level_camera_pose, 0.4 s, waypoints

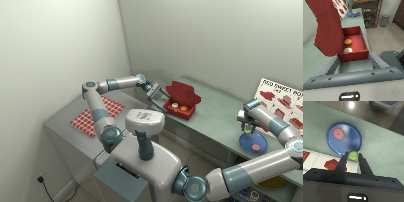R 442 1257 988, 12 97 21, -88 0 48, 41. L 1 1297 1268, 73 53 -44, -51 -1 -86, 103. Base. Camera 1316, -6 70 71, 100 9 0
R610814497512597521412500548041 L500824567573553456449499414103 B500500500

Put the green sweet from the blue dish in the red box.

R576809517513597520413501550038 L500824567573553456449499414102
